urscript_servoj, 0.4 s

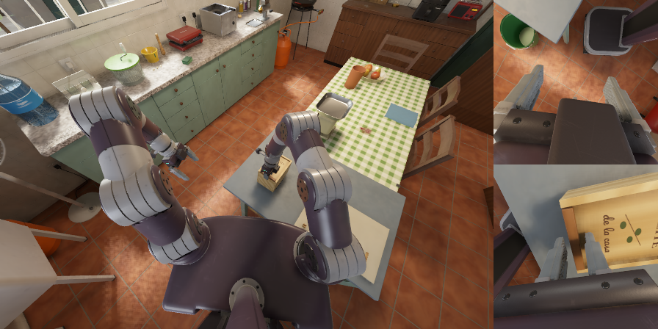R joints -18 56 15 91 1 19 138, 451 -62 148, -1 0 -100, 86 -52 -1, 30. L joints 33 19 34 96 24 49 -149, 361 301 306, -5 -40 -92, -99 14 0, 94. Torso joints 866. Base. Camera 12 9 947, 52 6 -85, 11 -99 0
servoj([-0.3102, 0.9760, 0.2551, 1.5926, 0.0134, 0.3236, 2.4107]) # right
rq_move(174) # right
servoj([0.5722, 0.3337, 0.5934, 1.6754, 0.4159, 0.8565, -2.6066]) # left
rq_move(0) # left
set_torso([0.866])
set_base([0.000, 0.000, 0.0000])

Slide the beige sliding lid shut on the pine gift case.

servoj([-0.2801, 0.8135, 0.2558, 1.7141, 0.0117, 0.3638, 2.3824]) # right
set_base([0.000, 0.000, 0.0002])
